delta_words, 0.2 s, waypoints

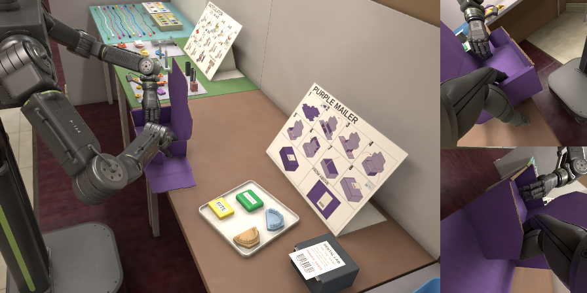R -131 787 1012, 36 92 18, -29 -7 95, 0, tips 12 33 104, 17 43 104, 4 43 106, -11 42 102, -25 42 92. L -247 781 1213, -20 98 -3, -37 -5 93, 66, tips 12 -1 105, 18 -80 106, 4 -80 106, -11 -79 103, -23 -79 90. Base. Camera 807, 4 59 80, 100 -6 0

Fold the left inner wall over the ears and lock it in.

R left 4 up 9 near 1 tipaway 0 open 2t500497500i500503500m503502500r501503500l500504500 L right 13 up 83 near 12 tipnear 1 ccw 2 tipright 7 open 5t500504499i500499500m500499500r500498500l500497499 B500500500
